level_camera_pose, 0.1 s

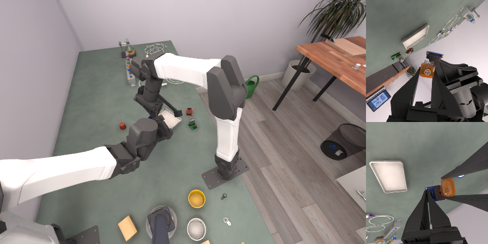R -119 516 438, -33 94 -2, -42 -16 -89, 4. L -115 500 391, 24 34 91, -51 -75 42, 30. Camera 640, 0 78 63, 100 0 0
R470629360467594498458484411004 L471625348524534591449425542030

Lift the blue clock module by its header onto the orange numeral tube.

R470629360467594498458484411000 L471625349525533591449424541020
